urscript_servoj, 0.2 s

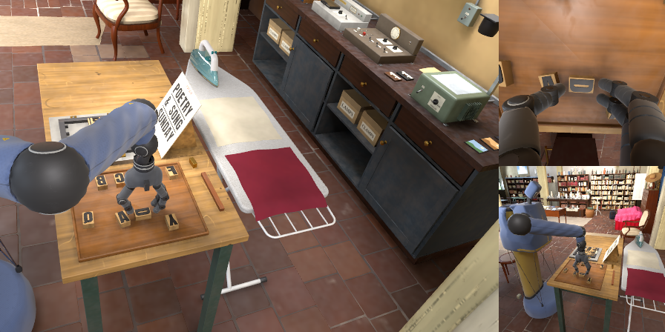R joints 110 46 -119 113 -70 7 155, 701 -275 915, 0 1 -100, 100 1 0, 57, tips 0 -41 177, 15 38 178, -15 39 178. Torso joints 678. Base. Camera 506 -1172 1917, 40 65 -64, 91 -38 18
servoj([1.9224, 0.7951, -2.0855, 1.9797, -1.2298, 0.1183, 2.7080])
rq_move(160)
set_thumb([0.000, -0.041, 0.177])
set_index([0.015, 0.038, 0.178])
set_middle([-0.015, 0.039, 0.178])
set_torso([0.678])
set_base([0.000, 0.000, 0.0000])

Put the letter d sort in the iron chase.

servoj([1.8985, 0.7936, -2.0877, 1.9750, -1.2167, 0.0973, 2.7055])
rq_move(159)
set_index([0.015, 0.039, 0.178])
set_base([0.000, 0.000, 0.0002])
